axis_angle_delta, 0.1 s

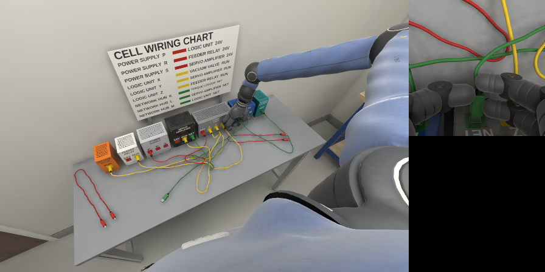R 667 -487 47, 5 16 -99, -3 99 16, 3, tips 0 -14 159, 15 7 160, -15 17 159. Base. Head -26 52. Camera 124 -43 830, 56 -27 -79, -44 -90 0

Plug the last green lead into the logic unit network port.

position: 0.3 0.1 0.0; rotation: 0.41 0.08 0.91 0.4; gripper: 0.0; thumb: 0.0 2.0 -1.4; index: 0.0 -1.6 -1.0; middle: 0.0 -1.3 -0.6
base: 0.0 0.0 0.0
head: -0.1 0.0
